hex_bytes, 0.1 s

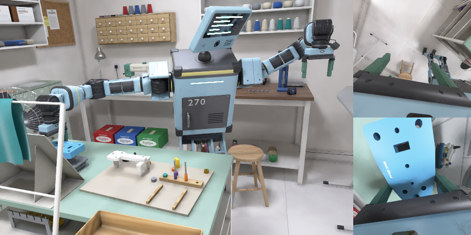R -569 479 1122, -1 100 0, -36 0 -93, 104. L 639 234 1254, 0 100 0, -100 0 -7, 110. Base. Camera 1460, -2 31 95, 100 5 0

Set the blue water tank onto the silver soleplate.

7FF801820800800800258800800800800800800000800800800
